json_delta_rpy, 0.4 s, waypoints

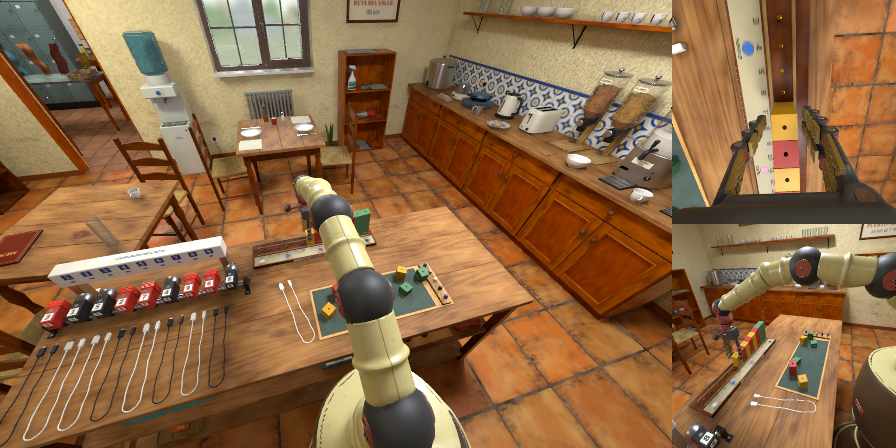R 789 -269 104, 1 0 -100, 92 -39 1, 58. Base. Camera 48 137 947, 57 -45 -69, -61 -79 0

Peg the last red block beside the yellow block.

{"arm": {"position": {"x": -24.1, "y": 4.5, "z": 66.5}, "rotation": {"roll": 0.0, "pitch": 0.0, "yaw": 1.5}}, "base": {"forward": 0.1, "left": 0.1, "turn_left": 0.0}}
